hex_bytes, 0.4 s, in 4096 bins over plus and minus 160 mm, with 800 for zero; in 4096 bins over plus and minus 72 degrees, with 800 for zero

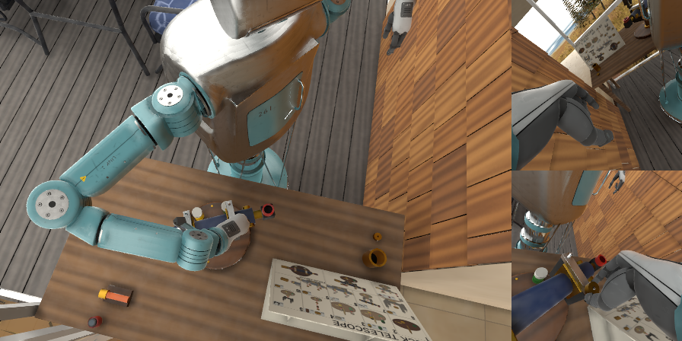R -36 889 146, 0 100 0, 83 0 56, 11, tips 14 29 124, 16 64 125, 6 44 64. L 447 817 741, 0 100 0, -4 0 100, 33, tips 15 -14 124, 15 -80 125, 6 -44 74. Base. Camera 1122, 2 94 34, 100 -2 0

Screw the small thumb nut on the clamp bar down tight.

7F78027F18057FDA25DDB7E772F8337EA8C683B80180380D800800800800800800A6F800800800800800800800800800800800800
